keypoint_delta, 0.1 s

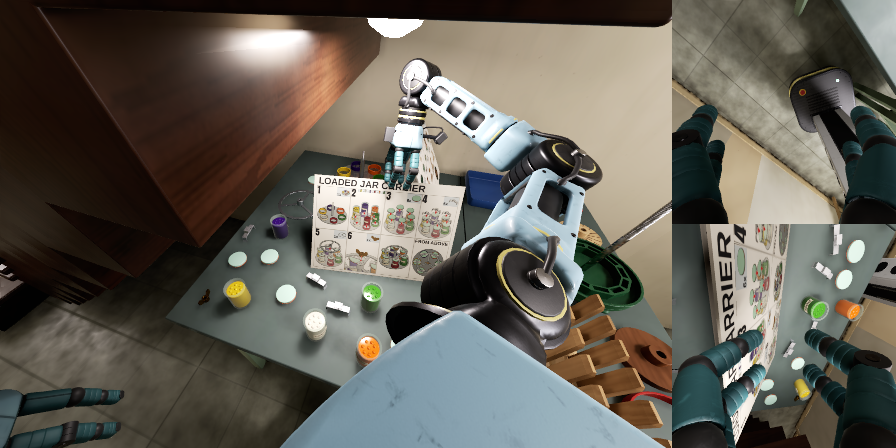R 155 348 486, -11 94 -33, 1 -33 -94, 36, tips 19 -26 131, 19 26 131, -19 26 131, -19 -26 131. L -350 383 1, 0 100 0, 89 0 45, 112, tips 19 66 131, 19 -66 131, -19 -66 131, -19 66 131. Base. Head -47 46. Camera 650, 0 72 69, 100 0 0

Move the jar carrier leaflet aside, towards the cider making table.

R489505560519502497505495491t500500500i500501500m500500501r500500500 L500500500 B500500500 E501500
